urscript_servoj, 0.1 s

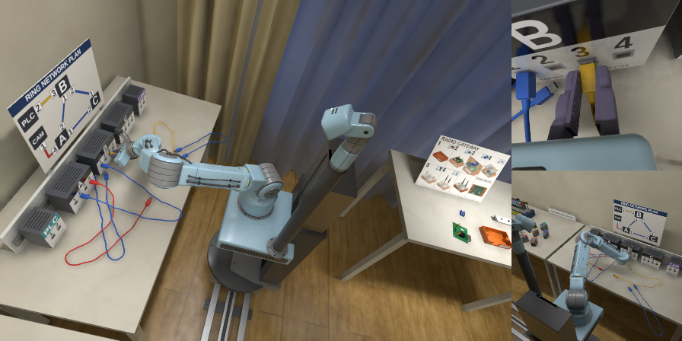R joints -32 67 -57 109 -16 -62 -96, 707 -52 67, 84 0 -54, 0 -100 -1, 15. Torso joints 484. Base. Camera 195 689 1105, -8 -63 -77, -96 -15 22
servoj([-0.5526, 1.1654, -0.9997, 1.9001, -0.2709, -1.0771, -1.6808])
rq_move(203)
set_torso([0.484])
set_base([0.000, 0.000, 0.0000])

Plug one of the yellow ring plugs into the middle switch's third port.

servoj([-0.5431, 1.1818, -0.9982, 1.8506, -0.2720, -1.0496, -1.6723])
rq_move(255)
